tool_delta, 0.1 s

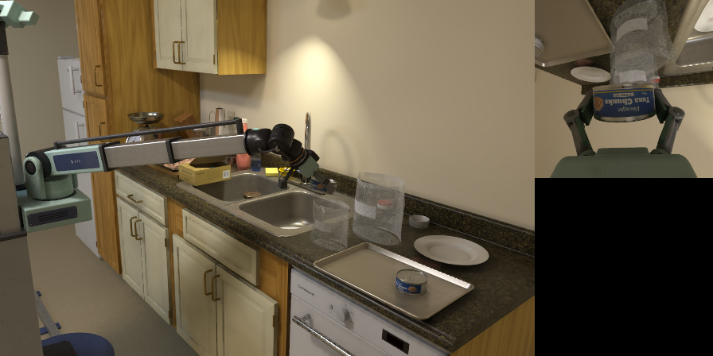R 189 432 1420, 63 72 29, -42 0 91, 83. Base. Camera 1568, 0 28 96, 100 -1 0

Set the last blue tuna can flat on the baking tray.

R506429518514493513490 B500500500
